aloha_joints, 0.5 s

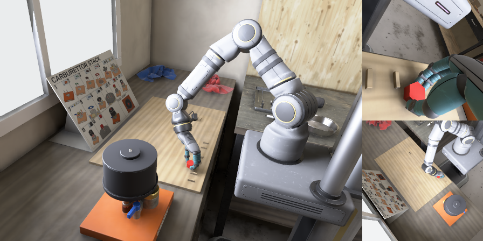R joints 33 45 36 114 0 56 -137, 339 56 846, 0 0 -100, -74 67 0, 24, tips 13 21 104, 20 57 105, 6 57 105. Torso joints 585. Base. Camera 209 779 1430, 21 -84 -49, -95 -29 9
[0.575, 0.785, 0.621, 1.981, -0.004, 0.984, -2.395, 0.29, 0.013, 0.021, 0.104, 0.020, 0.057, 0.105, 0.006, 0.057, 0.105, 0.585, 0.000, 0.000, 0.000]

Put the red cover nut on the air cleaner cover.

[0.599, 0.710, 0.659, 1.998, 0.042, 1.026, -2.372, 0.11, 0.014, 0.031, 0.102, 0.019, 0.051, 0.104, 0.006, 0.051, 0.103, 0.585, 0.000, 0.000, 0.000]
